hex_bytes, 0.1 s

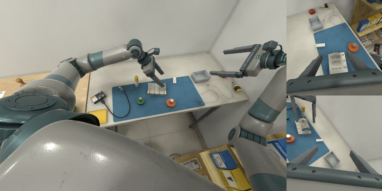R 406 376 451, -41 62 67, 57 -40 72, 128. L 119 509 453, 62 79 -4, -6 0 -100, 96. Camera 621, 0 84 54, 100 0 0

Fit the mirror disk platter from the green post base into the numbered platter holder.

80080080080080080000081880278A800800800387
